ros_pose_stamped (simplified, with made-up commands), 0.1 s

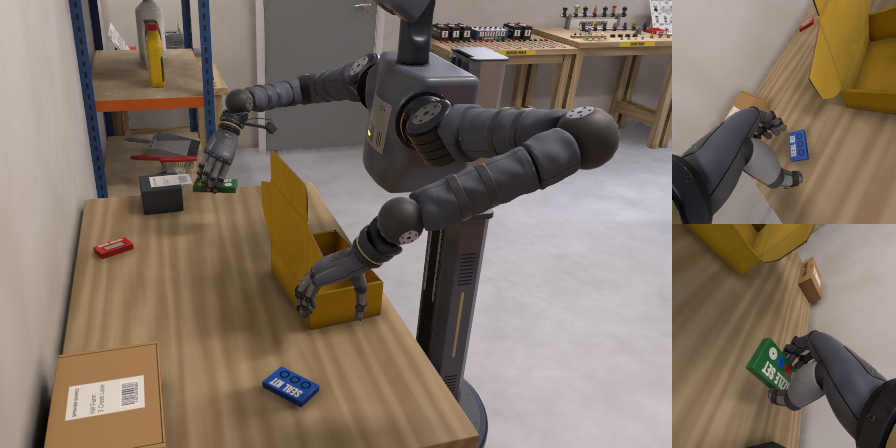R 485 -217 140, 37 -8 -92, 19 98 0, 51, tips 16 15 124, 21 81 126, 4 81 125, -12 76 122, -28 76 109. L 329 447 168, 0 0 -100, -86 50 0, 70, tips 15 -4 124, 21 -89 125, 4 -89 125, -13 -90 122, -28 -91 108. Base. Camera 566 1313 778, -23 -86 -45, -97 24 4
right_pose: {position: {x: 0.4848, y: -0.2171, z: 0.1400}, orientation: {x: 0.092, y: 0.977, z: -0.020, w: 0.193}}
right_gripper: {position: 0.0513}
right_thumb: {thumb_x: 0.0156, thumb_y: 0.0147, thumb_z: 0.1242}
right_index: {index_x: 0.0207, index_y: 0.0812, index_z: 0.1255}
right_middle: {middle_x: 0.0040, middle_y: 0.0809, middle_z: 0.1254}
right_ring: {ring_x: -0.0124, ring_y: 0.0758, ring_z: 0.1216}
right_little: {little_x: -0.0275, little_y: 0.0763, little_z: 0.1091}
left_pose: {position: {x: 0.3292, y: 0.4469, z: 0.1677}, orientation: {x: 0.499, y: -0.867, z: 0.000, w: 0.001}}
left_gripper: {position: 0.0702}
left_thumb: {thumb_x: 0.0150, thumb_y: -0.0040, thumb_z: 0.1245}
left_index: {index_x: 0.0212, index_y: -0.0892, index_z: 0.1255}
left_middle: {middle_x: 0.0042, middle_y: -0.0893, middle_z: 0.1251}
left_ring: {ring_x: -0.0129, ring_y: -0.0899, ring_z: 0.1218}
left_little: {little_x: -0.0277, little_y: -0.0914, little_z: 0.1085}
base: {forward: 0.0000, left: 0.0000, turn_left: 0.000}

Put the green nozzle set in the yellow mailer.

right_pose: {position: {x: 0.4362, y: -0.1951, z: 0.1397}, orientation: {x: 0.075, y: 0.979, z: -0.014, w: 0.190}}
right_gripper: {position: 0.0369}
right_thumb: {thumb_x: 0.0158, thumb_y: 0.0284, thumb_z: 0.1223}
right_index: {index_x: 0.0207, index_y: 0.0742, index_z: 0.1252}
right_middle: {middle_x: 0.0037, middle_y: 0.0741, middle_z: 0.1243}
right_ring: {ring_x: -0.0124, ring_y: 0.0742, ring_z: 0.1214}
right_little: {little_x: -0.0276, little_y: 0.0763, little_z: 0.1091}
left_pose: {position: {x: 0.3295, y: 0.4469, z: 0.1676}, orientation: {x: 0.499, y: -0.867, z: 0.000, w: 0.001}}
left_gripper: {position: 0.0699}
left_thumb: {thumb_x: 0.0153, thumb_y: -0.0037, thumb_z: 0.1243}
left_ring: {ring_x: -0.0128, ring_y: -0.0895, ring_z: 0.1218}
left_little: {little_x: -0.0275, little_y: -0.0912, little_z: 0.1085}
